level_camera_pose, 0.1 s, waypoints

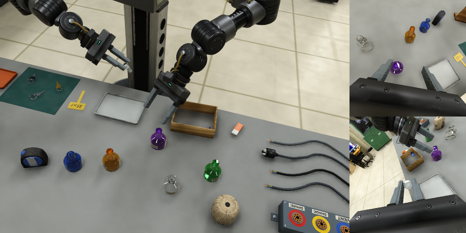R -125 629 783, 83 52 -20, -40 31 -86, 21. L -6 680 609, -49 77 -42, -66 -1 75, 78. Camera 1613, 6 75 66, 100 -8 0
R469657446583552480460531414021 L499670402451577458434499575078

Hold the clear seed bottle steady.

R469655446569568477454516412000 L505674383461576449421500561078
